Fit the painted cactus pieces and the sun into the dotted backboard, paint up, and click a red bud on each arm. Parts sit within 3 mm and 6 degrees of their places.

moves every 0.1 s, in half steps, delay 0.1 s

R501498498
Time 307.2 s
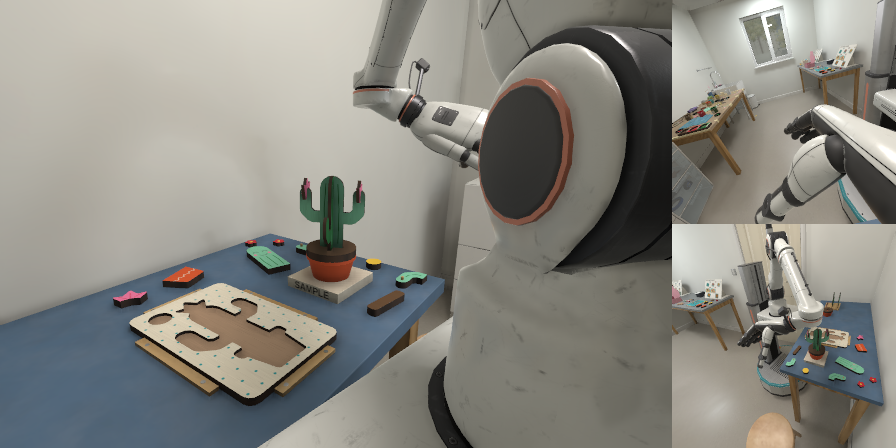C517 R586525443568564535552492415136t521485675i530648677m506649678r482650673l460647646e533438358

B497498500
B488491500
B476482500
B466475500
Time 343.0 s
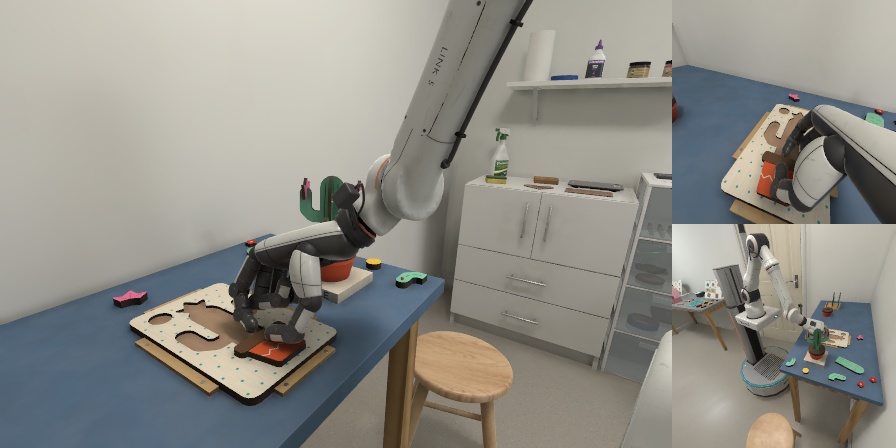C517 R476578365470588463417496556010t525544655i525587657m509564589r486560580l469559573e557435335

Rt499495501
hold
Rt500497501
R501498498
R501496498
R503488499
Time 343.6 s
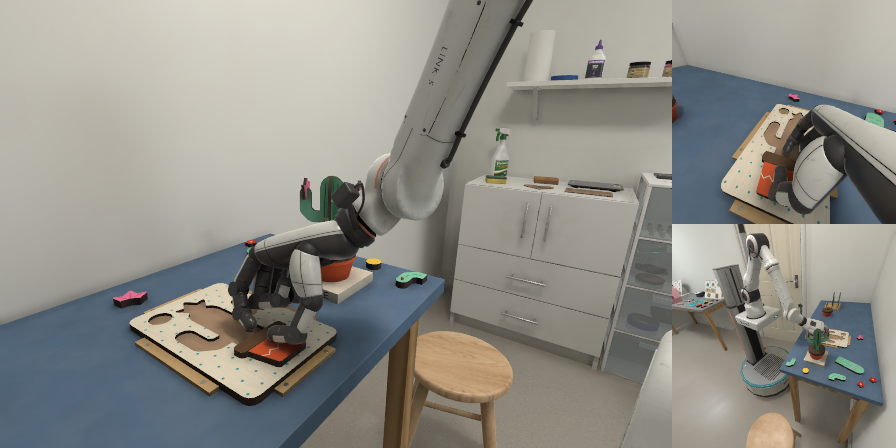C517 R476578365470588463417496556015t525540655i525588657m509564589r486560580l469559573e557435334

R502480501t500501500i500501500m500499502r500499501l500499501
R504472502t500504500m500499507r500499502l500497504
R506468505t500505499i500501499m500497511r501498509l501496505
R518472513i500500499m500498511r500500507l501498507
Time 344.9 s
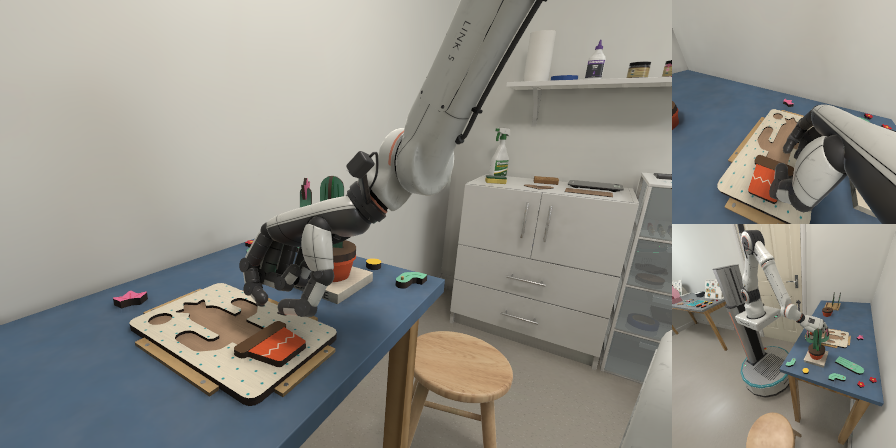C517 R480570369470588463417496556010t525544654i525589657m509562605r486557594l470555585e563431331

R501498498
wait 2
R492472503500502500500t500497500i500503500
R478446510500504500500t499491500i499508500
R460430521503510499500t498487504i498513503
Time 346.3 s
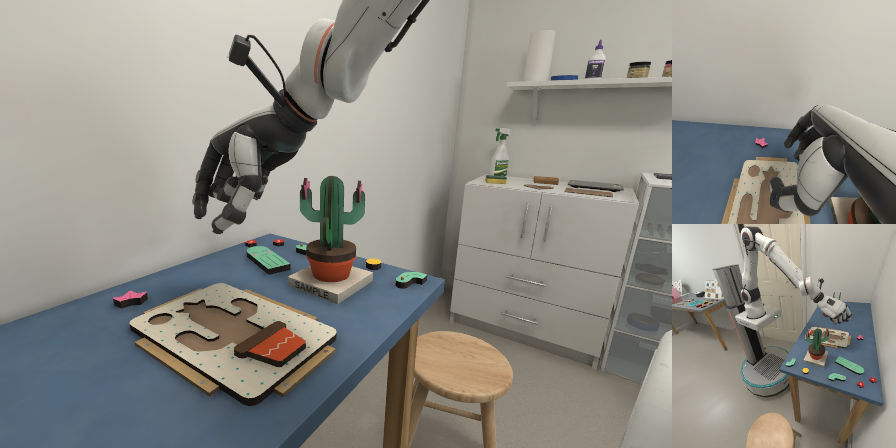C517 R453539389462590477443497582038t521526667i522608669m509562606r486557594l470555585e562427319

R477478531504518500500t500499500
R481482527503516499500
R485486524503516499500
R486488520503514499500
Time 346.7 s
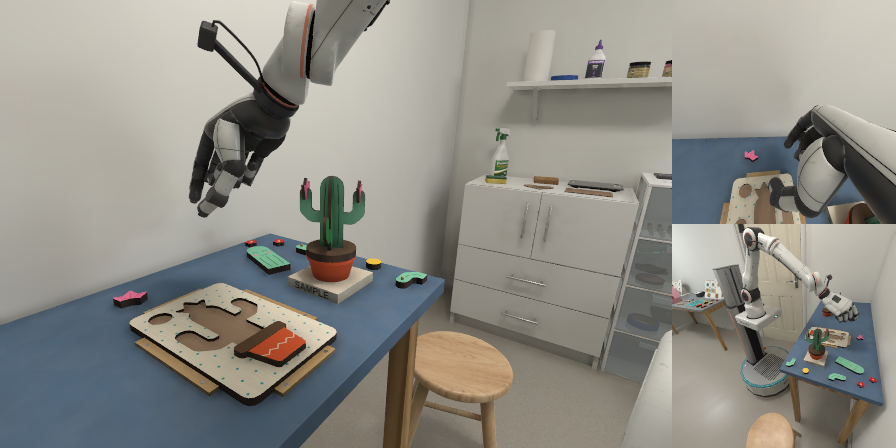C517 R448536395461590484454496589039t521525667i522608669m509562606r486557594l470555585e559428320

R487490518500514500500
R491494520500514500500
R492494523501514498500
R491492524501516498500
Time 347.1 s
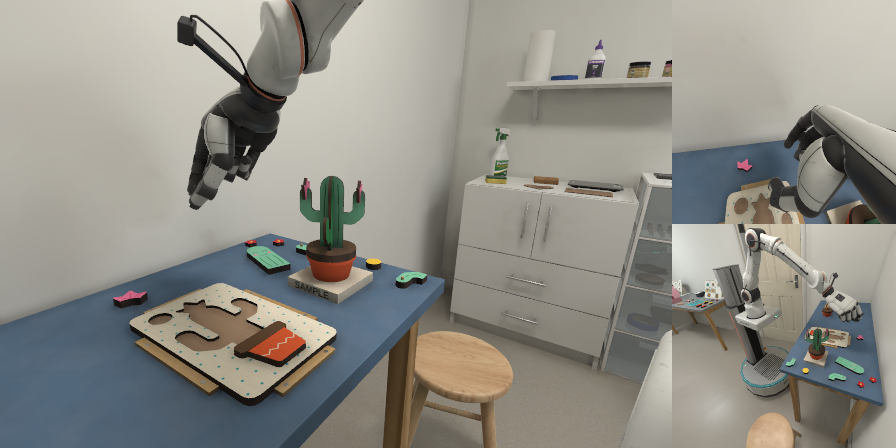C517 R445534400460591488463496593039t521525667i522608669m509562606r486557594l470555585e557429321

R490492526503518499500
R489494533503520499500
R491494540501524498500
R491494544502530496500
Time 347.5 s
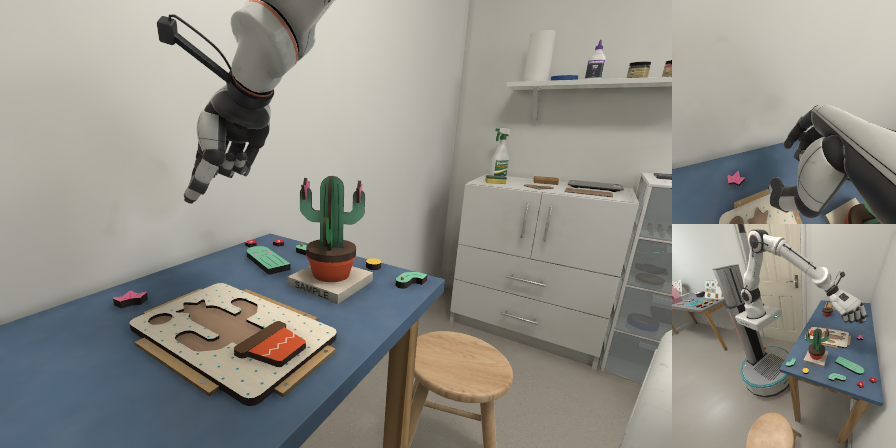C517 R443533408460591494478496597039t521525667i522608669m509562606r486557594l470555585e553432322

R491496549502534496500
R493496549502536496500
R497498549502538496500
R500498544503538495500
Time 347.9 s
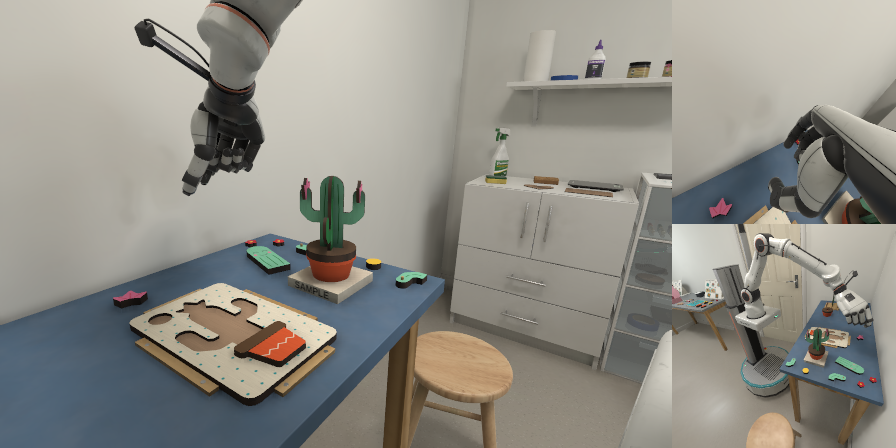C517 R441533418461592503501497600039t521525667i522608669m509562606r486557594l470555585e547435325

R503500541503538495500
R508504541502538496500
R511510538500538496500
R515514535500538496500
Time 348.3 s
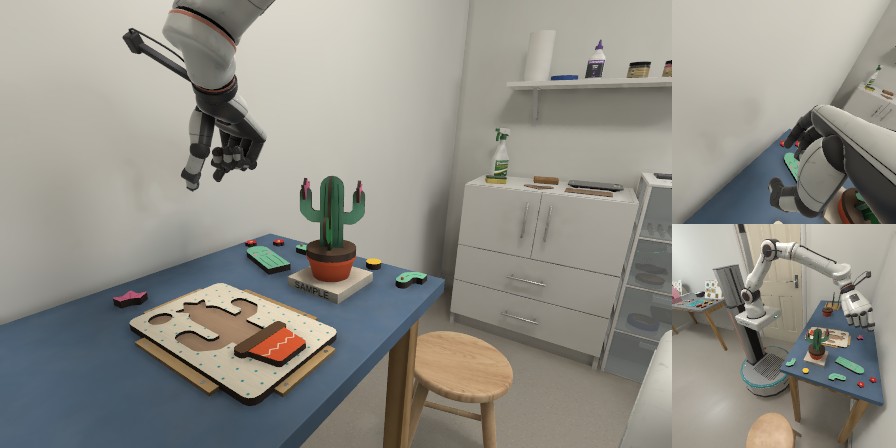C517 R442534429467593515532496595039t521525667i522608669m509562606r486557594l470555585e538445330

R520520533500538496500
R525528531500538496500
R532540530498538495500
R539554529497536497500
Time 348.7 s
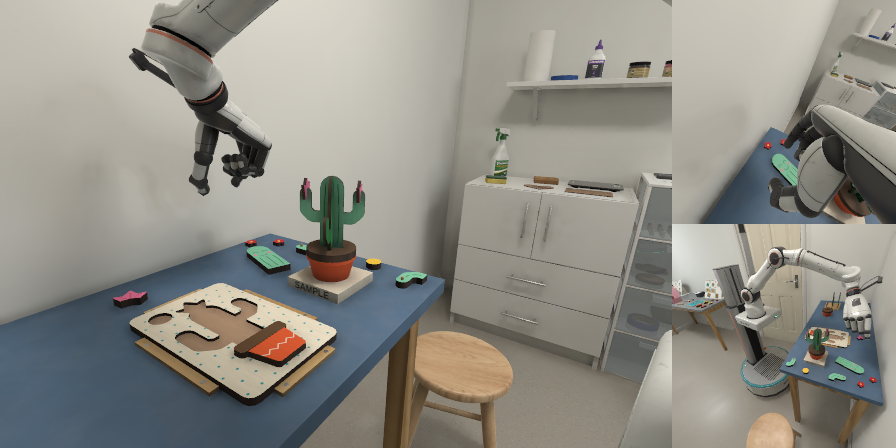C517 R447539437476594523557495582039t521525667i522608669m509562606r486557594l470555585e530455335

R547568528497536497500
R552578526497536497500
R555586523497536497500
R551582519499530497500
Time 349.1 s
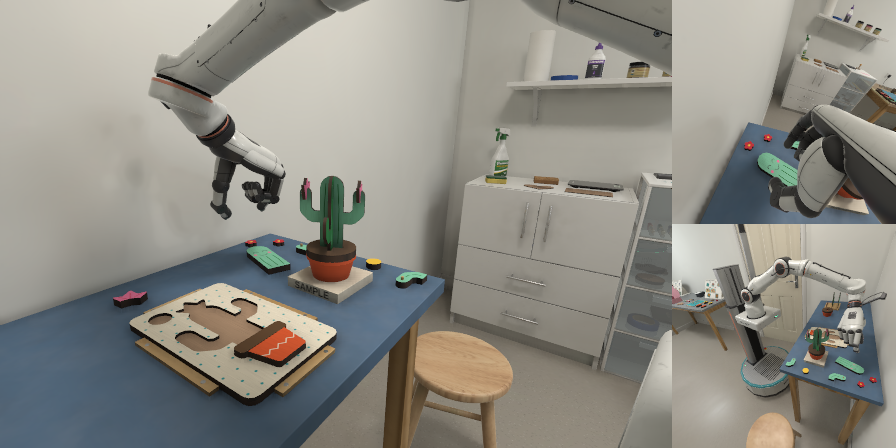C517 R457554442483595526575496565039t521525667i522608669m509562606r486557594l470555585e526465340

R538566513499520497500
R525542507498512499500
R512518503
R504502500
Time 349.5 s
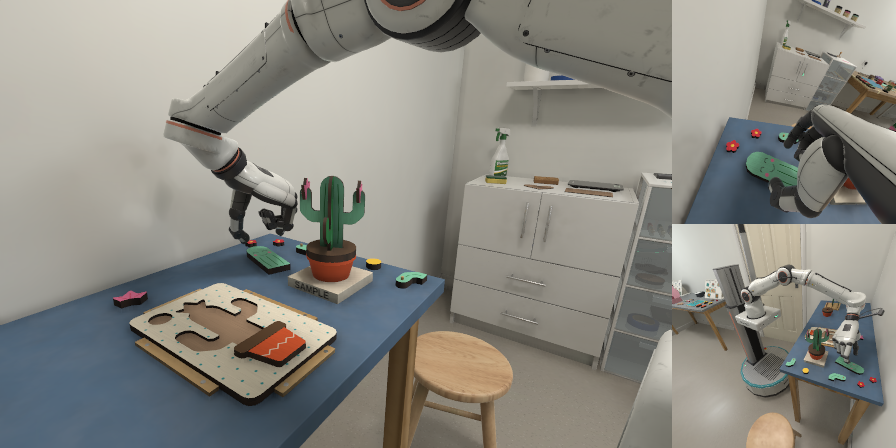C517 R464567445487595527584496555039t521525667i522608669m509562606r486557594l470555585e524475345

hold
hold
R503516499501500498500
R503534499
R503536499
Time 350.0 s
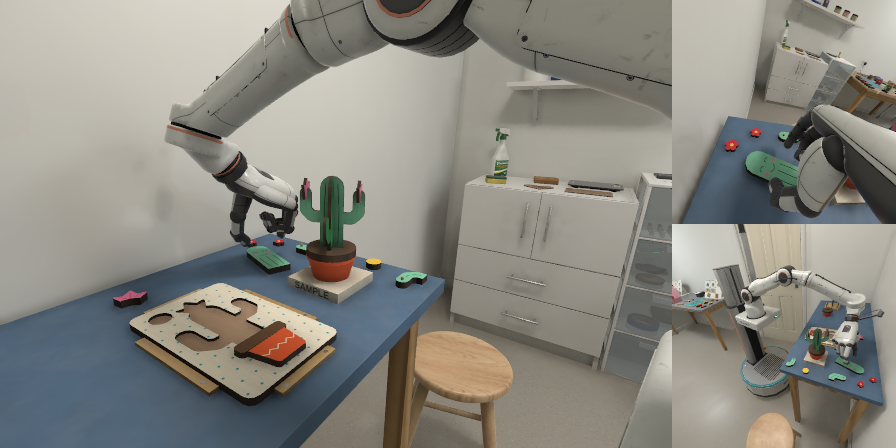C517 R464571445489596527584495555039t521525667i522608669m509562606r486557594l470555585e523477345

R504524502
R504520502
R502524501
R503520499
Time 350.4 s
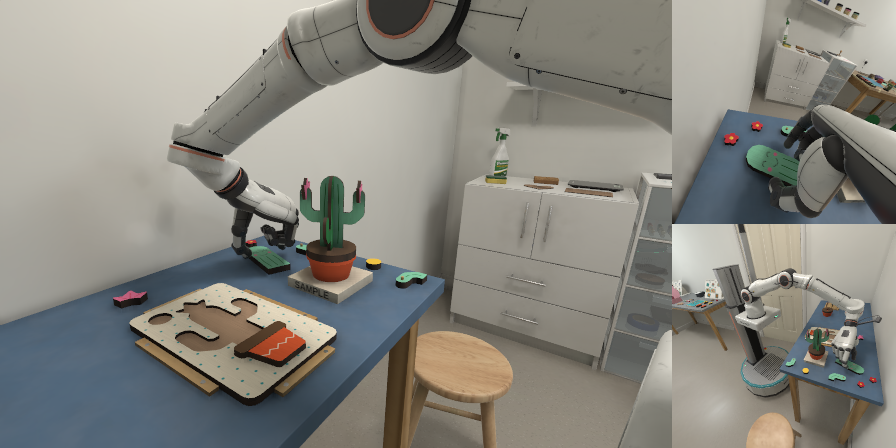C517 R464576446488596527584495555039t521525667i522608669m509562606r486557594l470555585e522481346

R503516499
R503510499
R503508499
hold
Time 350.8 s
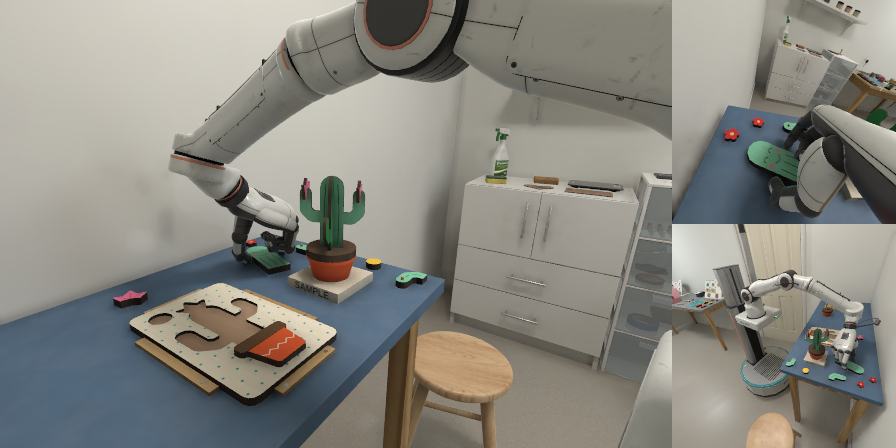C517 R464579446488595527584495555039t521525667i522608669m509562606r486557594l470555585e522482346

R503506499
Rt500499501
hold
Rt500501497i500497495
R504510500t501504491i501495491
R504510500t501505491i501496491
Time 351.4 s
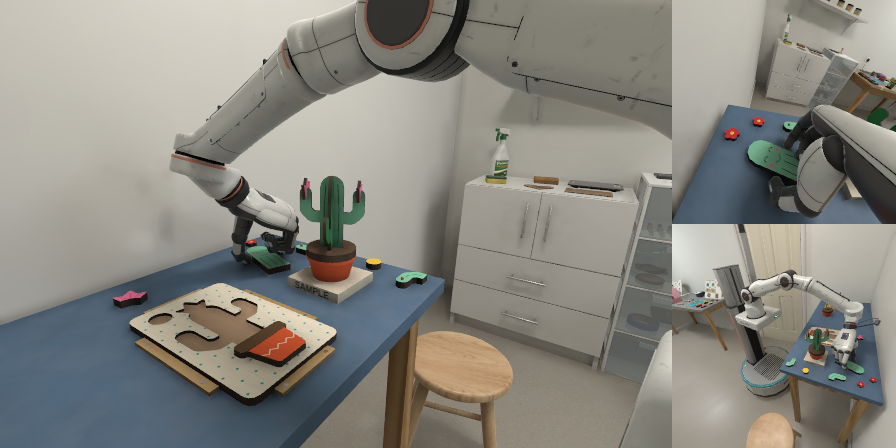C517 R464580446488596527584495555034t522528663i522604664m509562606r486557594l470555585e522482346

R503504499t501505492i501496493
Rt501504495i501496496
Ri501496498
Rt501502499i500501500
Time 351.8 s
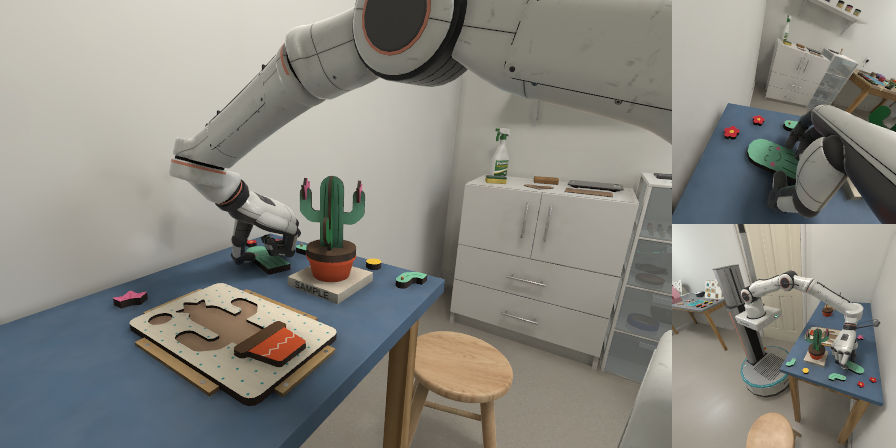C517 R464580446488596527584495555026t523533654i523599657m509562606r486557594l470555585e522483346

Rt501502500
Rt500498502i500499500
Rt500503499i501493498m500500498r500500499l501501499
Rt500503499m500500496r500500496l501501497
R503496499t500504498i501494498m500499495l501501496
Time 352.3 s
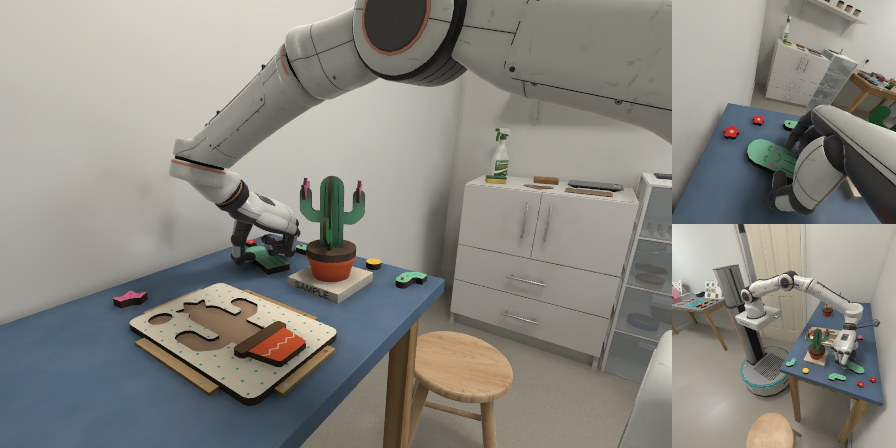C517 R464580446488596527584495555026t524533655i524599656m509562604r486557592l470556583e522483346

R500480496t500505498i501494498m500500495r500500496l500500496
R492462488500498500500t500506498i501493498m500500496r500501496l500501497
R473454463500494500500t500507498m500500496l500501497
R458460439500490500500i501492498m500500497r500501497l500501497
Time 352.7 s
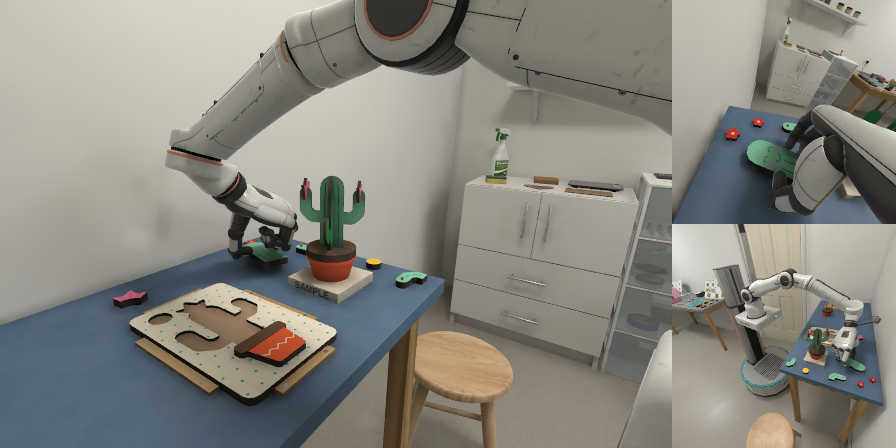C517 R461574442488595527582495557026t523533655i524598657m509562598r486558587l470557578e522478344

R454476417500488500500t500508498i501491497m500501497r499501497
R459488406500486500500
R472494399500486500500t501510498i502490497m500501497r500501497l500501498
R482494395500484500500
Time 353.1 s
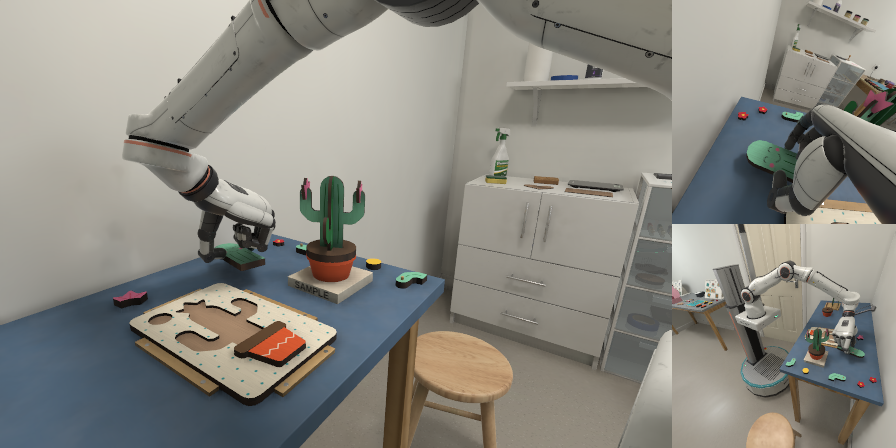C517 R452571422485595526576494564027t523533655i524598657m509563594r486559584l469558576e520468333

R492494393497482501500t501511497i502489496m500500497r500501497l501501498
R501494393497482501500
R511494395498484499500t501512496i502488495m500500498r499502498l500500498
R523494398498486499500
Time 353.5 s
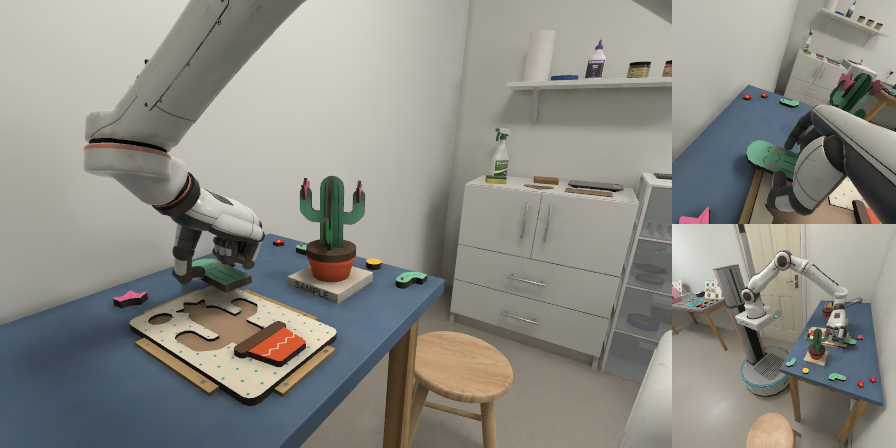C517 R451570399481595524567494574026t524533655i524598657m509563591r486560581l469559574e523455321

R535496404498486499500
R542500414496488498500m500501499r500501499l501501499
R538512436496490498500
R526518462
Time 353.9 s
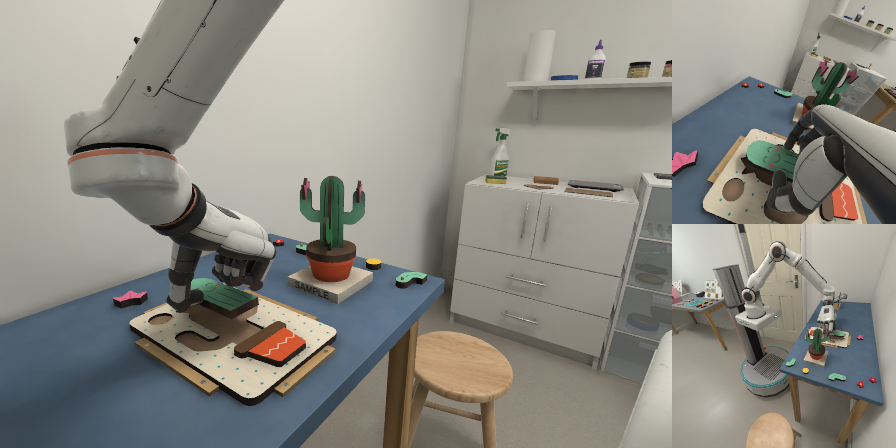C517 R458571380479595522559494580027t524533655i524598657m509564590r486561580l469560572e529445313

R514514484
hold
hold
hold
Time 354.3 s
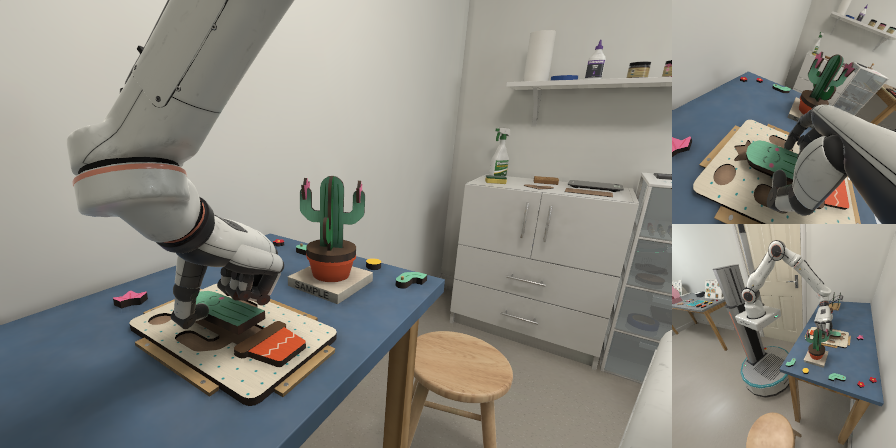C517 R460573378479595521559495580027t524533655i524598657m509564590r486562580l469560572e529444312

hold
hold
R504496502
hold
hold
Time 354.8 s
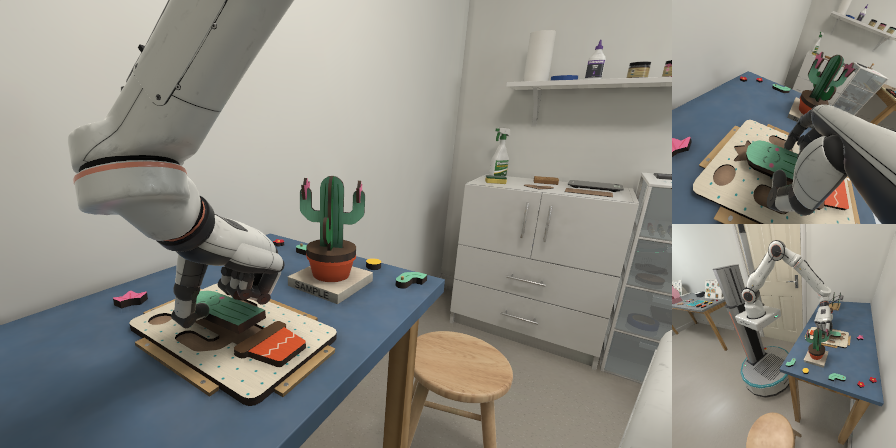C517 R460573378480596521559495580027t524533655i524598657m509564590r486562580l469560572e529444312

hold
R506504501502500505500
R508510502503502508500
R508512502504502506500
R504508500
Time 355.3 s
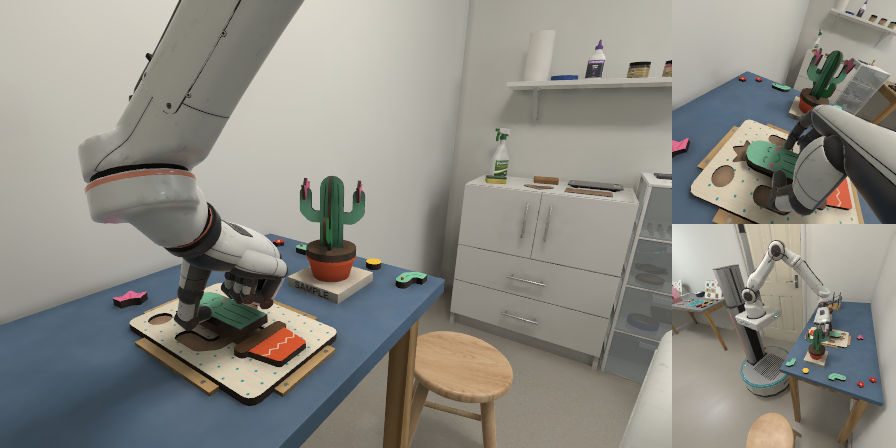C517 R461575378476594523560496580027t524533655i524598657m509564590r486562580l469560572e529445312

R505506498
R505506498
R504506500
R503506499
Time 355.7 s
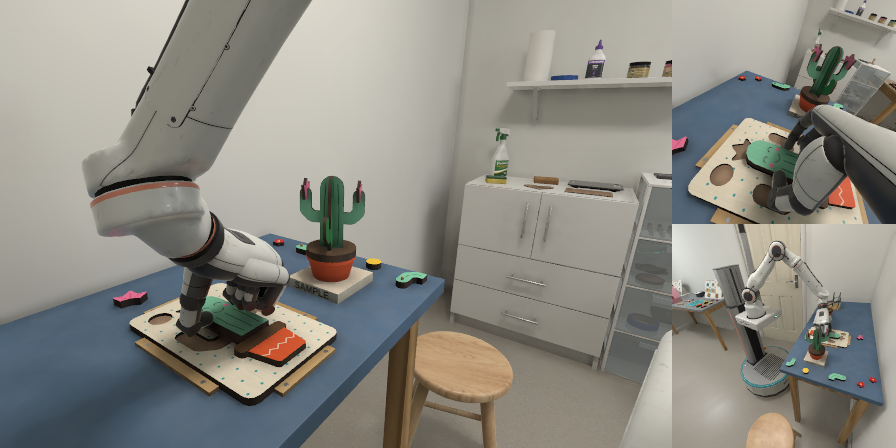C517 R461577378476594523560495580027t524533655i524598657m509564590r486562580l469560572e528445312

R503504499
R503502499
R503500499
hold
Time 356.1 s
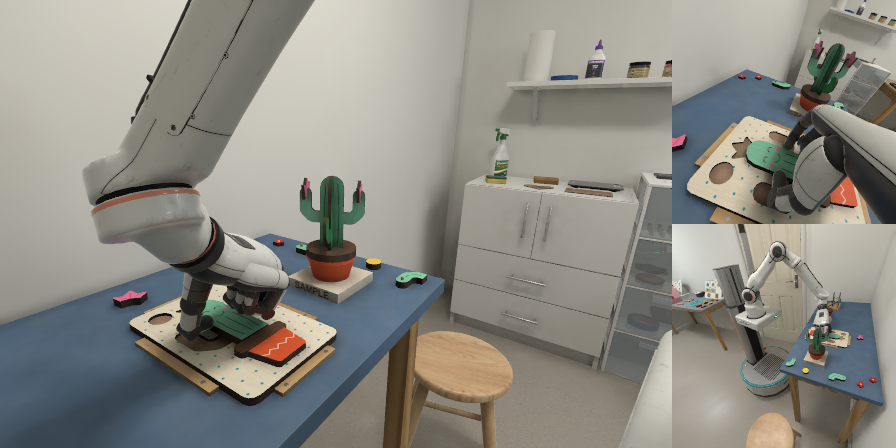C517 R461578378476594523560495580027t524533655i524598657m509564590r486562580l469560572e528446312

hold
R502498501t501509497i501491496m500500499
Rt500503499i500497499m500500499
Rt500499500i500501500m500500501
Rt500498500i500502500m500500501
Rt500497500i500503500
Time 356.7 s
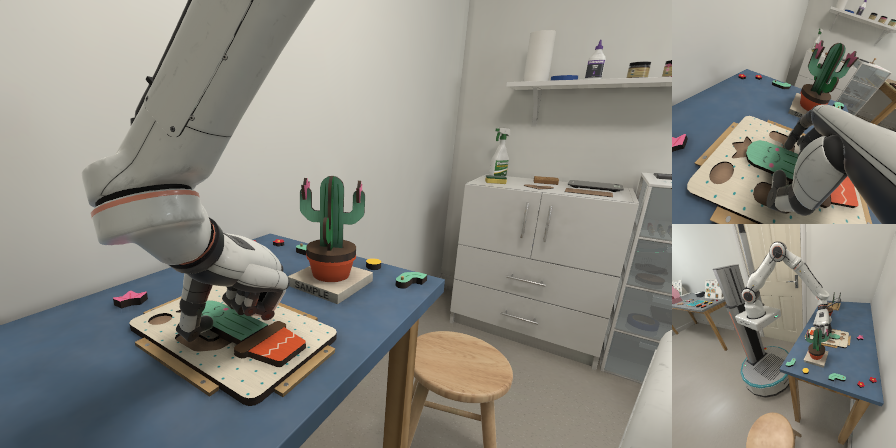C517 R461579378476594523560495580027t524532655i524598657m509564590r486562580l469560572e528446313

Rt499497502i499504501m500499504r500498503l501498503
Rt499499501m500499508r500498504l500498505
Rm500500508r500497509l501497508
Rt500501500m500500508r500499506
